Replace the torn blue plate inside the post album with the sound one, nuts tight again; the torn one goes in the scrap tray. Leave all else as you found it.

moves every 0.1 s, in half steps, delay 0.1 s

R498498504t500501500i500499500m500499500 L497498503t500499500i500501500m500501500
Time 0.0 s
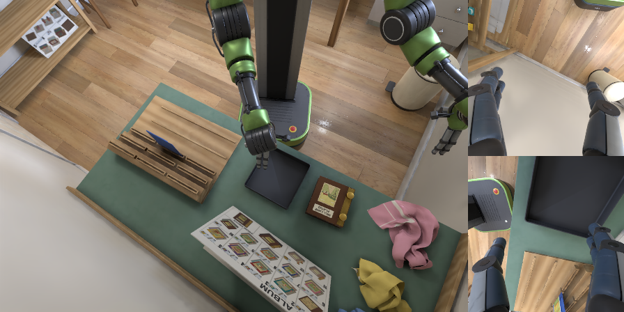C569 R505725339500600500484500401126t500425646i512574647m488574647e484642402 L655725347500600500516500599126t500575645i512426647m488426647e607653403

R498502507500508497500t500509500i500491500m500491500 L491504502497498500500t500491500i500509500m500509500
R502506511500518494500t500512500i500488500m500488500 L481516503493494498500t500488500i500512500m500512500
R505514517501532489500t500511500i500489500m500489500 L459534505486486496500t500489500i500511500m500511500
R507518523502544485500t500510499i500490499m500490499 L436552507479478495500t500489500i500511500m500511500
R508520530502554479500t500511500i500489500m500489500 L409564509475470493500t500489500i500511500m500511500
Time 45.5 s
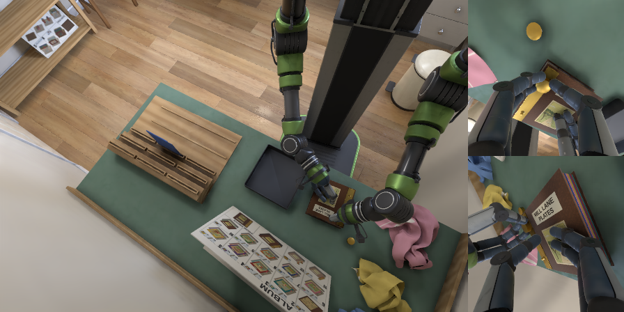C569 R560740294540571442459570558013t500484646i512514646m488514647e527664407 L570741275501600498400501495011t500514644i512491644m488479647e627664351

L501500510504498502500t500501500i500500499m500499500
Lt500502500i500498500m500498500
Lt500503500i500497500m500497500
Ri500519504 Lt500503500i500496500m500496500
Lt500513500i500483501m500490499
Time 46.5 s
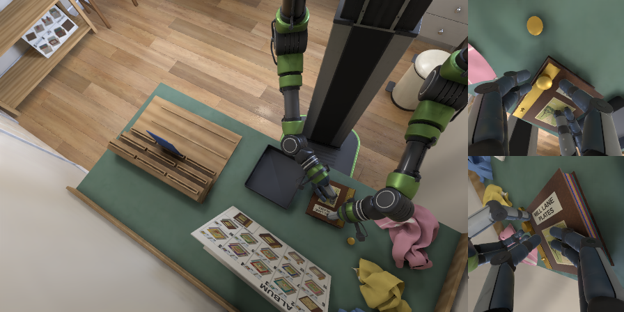C569 R560740294540571442459570558013t500484646i512514647m488514647e527664407 L570741277500600500400500494044t500530645i512468646m488470647e627665351

L499502499500510500500
L500502497500522500500
L501500499500532500500
L501500499500540500500
L501502499500546500500
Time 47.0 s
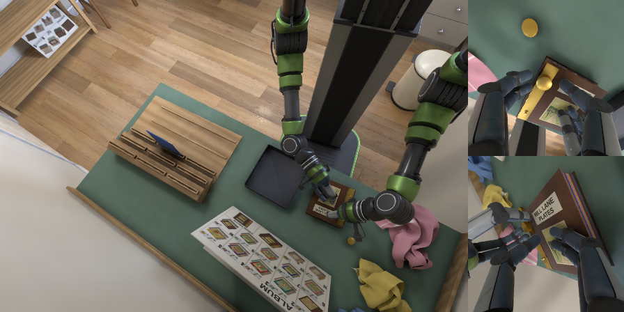C569 R560740294540571442459570558013t500484646i512514647m488514647e527664407 L570741277500600500401500511042t500530645i512471647m488471647e626664349

L501502499500546500500
L501500499500540500500
L508498488501528499500
L515498475
L522498464
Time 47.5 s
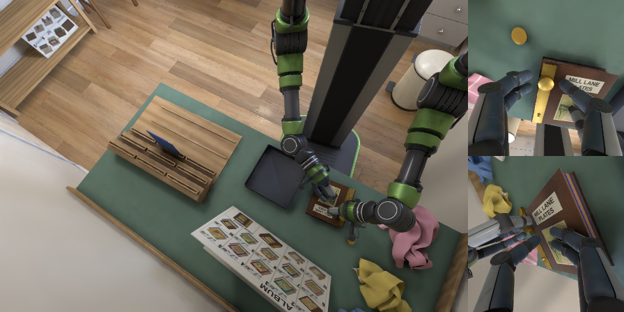C569 R560740294540571442459570558013t500484646i512514647m488514647e527664407 L572741275500600500406500535042t500530645i512471647m488471647e624664344

Ri500519504 L525500462
L530500468
L534500475500500500500
Ri500518504 L540500491
L541502506
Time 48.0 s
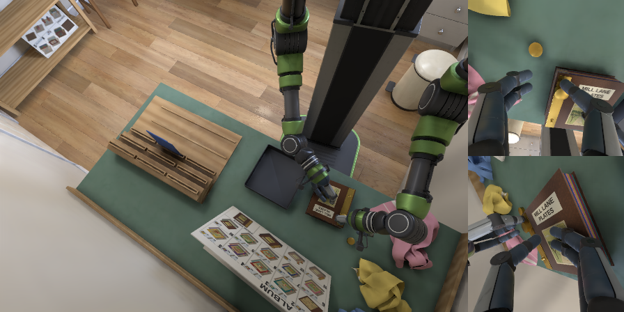C569 R560740294540571442459570558013t500484646i512515647m488514647e527664407 L578741269500600500407500536043t500531646i512471647m488471647e624663341

L536502522t500498500
Ri500518503 L527502535
L510502544
L492502545t500502500
L477502537t500503500
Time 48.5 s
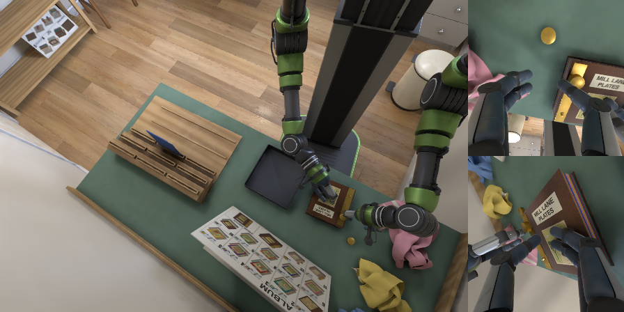C569 R560740294539571442459570558013t500484646i512515647m488514647e527664407 L583741276500600500407500535038t500526645i512471647m488471647e627664348

L466502525t500505500
L460502506t500506501
Ri500517503 L460500488t500508501
L465500473t500507501
L472498458
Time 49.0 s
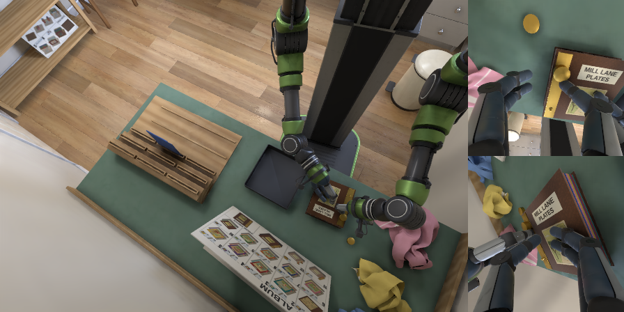C569 R560740294540571442459570558013t500484646i512514647m488514647e527664407 L575741277501600500407500536047t500535646i512471647m488471647e626664347

L487500453t500500501
Ri500517502 L499500455
L515500463t500496500
L528500475t500495500
L537500491t500495499
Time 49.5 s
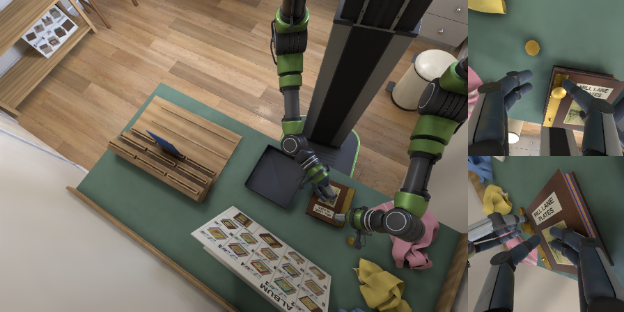C569 R560740294540571442459570558013t500484646i512514647m488514647e527664407 L576741270500600500407500536046t500534646i512471647m488471647e624663341

L541502506t500495499
L536502522
L527502535
L509502543
Ri500518503 L494502544
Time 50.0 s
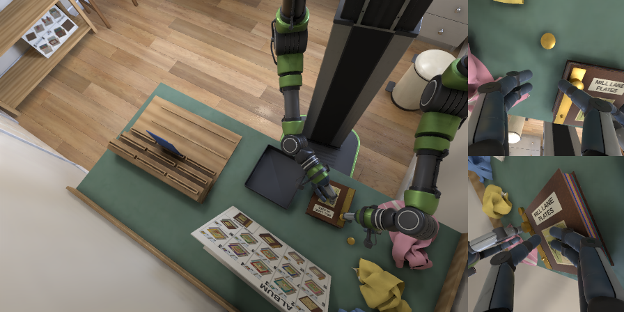C569 R560740294540571442459570558013t500484646i512514646m488514647e527664407 L583741274500600500406500535039t500527645i512471647m488471647e627664346

L476500536
L466502525t500504501
L461502508t500506501
Rm500521504 L461500490t500508502
L465500473t500508501
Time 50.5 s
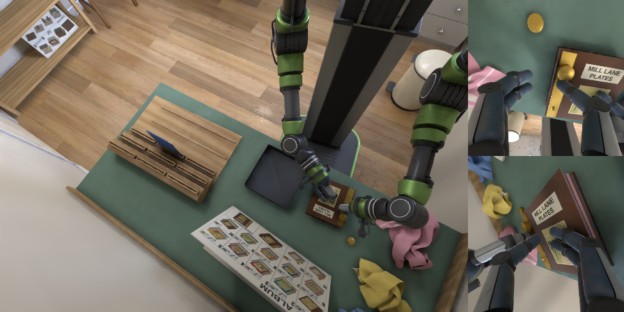C569 R560740294540571442459570558013t500484646i512514647m488514647e527664407 L578741279501600500407500536040t500528645i512471647m488471647e627664349

L471498456t500506501
L486500451
L498500453t500498500
L516500464t500497499
Ri500518504 L527500473t500496499
